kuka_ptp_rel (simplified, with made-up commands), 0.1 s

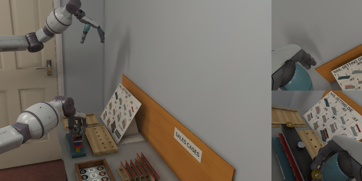R joints 26 58 -26 119 54 -60 8, 572 -285 140, -1 0 -100, 86 52 0, 19, tips 19 36 153, 34 74 154, 9 77 154. L joints 93 29 -47 90 50 -103 41, 800 131 587, 0 0 -100, -100 0 0, 119, tips 22 14 152, 30 -130 154, 6 -130 154. Torso joints 546. Base. Camera 236 -1608 888, 44 83 -34, 89 -45 5

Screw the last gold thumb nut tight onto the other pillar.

R: PTP_REL {A1 -0.58, A2 -2.88, A3 0.72, A4 1.47, A5 -7.67, A6 -6.05, A7 9.90}
R: GRIP(4.5)
L: PTP_REL {A1 0.06, A2 -0.06, A3 -0.02, A4 -0.03, A5 -0.03, A6 -0.02, A7 0.01}
